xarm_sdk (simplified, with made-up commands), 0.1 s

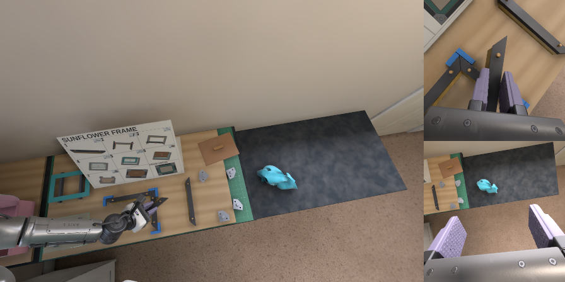R 277 -401 674, 52 12 -85, 34 -94 8, 94. L 207 262 93, 48 -39 -78, -63 -77 0, 19. Base. Head 10 68. Camera 215 10 933, 36 6 -93, 17 -99 0
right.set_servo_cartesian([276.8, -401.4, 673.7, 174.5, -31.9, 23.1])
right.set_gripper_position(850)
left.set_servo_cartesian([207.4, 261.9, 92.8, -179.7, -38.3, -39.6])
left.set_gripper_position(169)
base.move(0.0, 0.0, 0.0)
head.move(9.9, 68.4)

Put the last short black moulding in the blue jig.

right.set_servo_cartesian([276.9, -401.4, 673.7, 174.4, -31.8, 23.1])
left.set_servo_cartesian([194.3, 292.5, 94.8, -179.7, -38.3, -60.6])
left.set_gripper_position(87)
head.move(9.7, 68.4)
